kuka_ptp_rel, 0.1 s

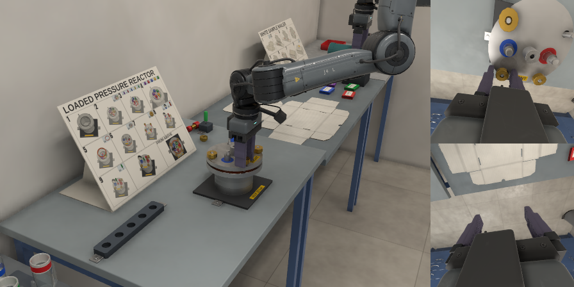R joints -40 12 -7 138 31 -98 -18, 200 -270 1099, 0 0 -100, 0 -100 0, 94. L joints -7 10 34 83 -60 -76 25, 320 446 945, 0 -1 -100, -3 -100 1, 36. Torso joints 726. Base. Camera -114 1453 1510, 41 -80 -43, -89 -46 1

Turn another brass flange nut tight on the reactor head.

L: PTP_REL {A1 0.16, A2 -2.33, A3 1.49, A4 1.22, A5 5.41, A6 -1.64, A7 5.70}
